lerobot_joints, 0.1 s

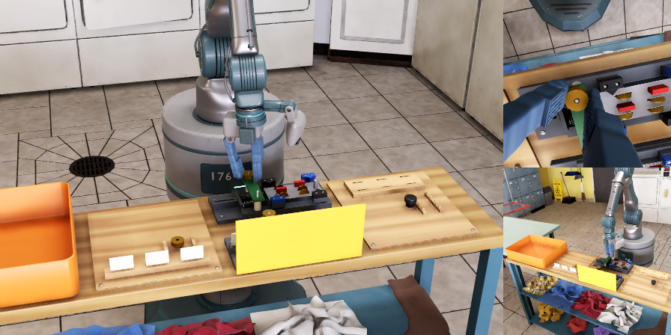R joints -4 14 132 6 33 18, 417 43 865, 2 6 -100, 33 94 6, 25. Torso joints 93. Base. Camera 1927 -116 1725, -87 9 -48, 10 99 0
{"j1.pos": -4.2, "j2.pos": 14.1, "j3.pos": 131.9, "j4.pos": 6.2, "j5.pos": 32.6, "j6.pos": 18.1, "grip.pos": 28, "t1.pos": 92.6, "forward.pos": 0.0, "left.pos": 0.0, "turn_left.pos": 0.0}

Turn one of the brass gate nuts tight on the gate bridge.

{"j1.pos": -4.4, "j2.pos": 13.8, "j3.pos": 132.1, "j4.pos": 4.4, "j5.pos": 31.2, "j6.pos": 47.9, "grip.pos": 0, "t1.pos": 92.7, "forward.pos": 0.0, "left.pos": 0.0, "turn_left.pos": 0.0}
